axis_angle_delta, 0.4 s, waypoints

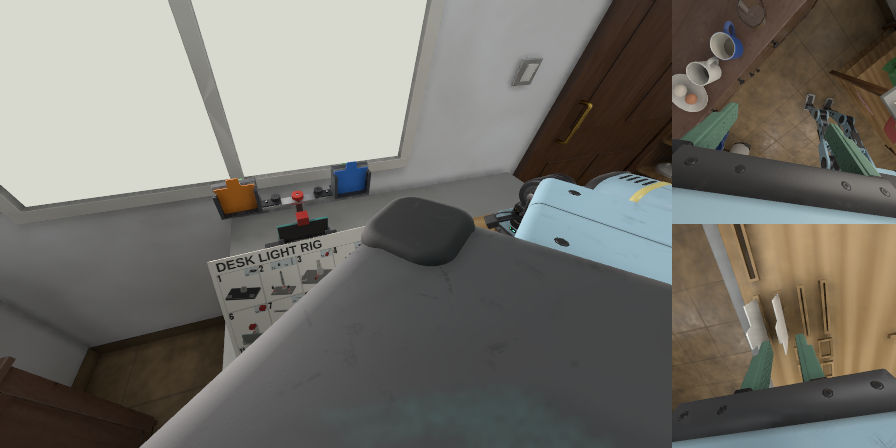R 18 -657 940, 0 0 -100, 84 -54 0, 30. L 347 479 1215, 0 0 -100, 0 -100 0, 110. Base. Head -49 43. Camera 78 -62 1440, 48 -55 -68, -75 -66 0

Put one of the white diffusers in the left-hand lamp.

right position: 0.0 0.1 -3.3; rotation: 0.52 -0.48 -0.71 0.7
left position: 0.0 0.0 0.0
base: 0.0 0.0 0.0
head: 0.1 0.0
